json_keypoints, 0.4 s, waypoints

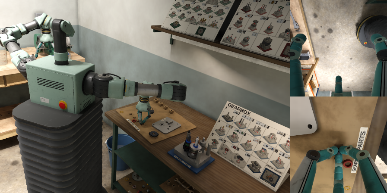R 354 -333 34, 0 0 -100, -43 90 0, 3, tips 0 -10 146, 9 5 146, -8 4 147. L 460 450 320, 0 0 -100, 0 -100 0, 142, tips 0 82 147, 71 -41 147, -71 -41 147. Base. Camera -868 -699 842, 86 25 -44, 32 -94 9
{"right": {"points": [354.3, -332.4, 153.7, 359.5, -343.3, 33.7, 349.4, -322.2, 33.7], "thumb": [0.0, -9.8, 146.2], "index": [9.0, 4.8, 146.4], "middle": [-7.9, 4.5, 146.8]}, "left": {"points": [460.4, 450.3, 440.2, 460.1, 369.1, 320.3, 460.1, 531.2, 320.1], "thumb": [0.0, 82.0, 146.6], "index": [71.1, -41.0, 146.5], "middle": [-71.1, -41.0, 146.5]}, "base": [0.0, 0.0, 0.000]}

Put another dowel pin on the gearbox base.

{"right": {"points": [354.7, -333.1, 164.5, 359.1, -342.5, 44.5, 350.5, -324.5, 44.5], "thumb": [0.0, -0.3, 140.9], "index": [-4.6, -2.8, 138.0], "middle": [5.5, -3.1, 137.4]}, "left": {"points": [460.2, 450.2, 440.3, 459.9, 369.1, 320.4, 459.9, 531.2, 320.2]}}
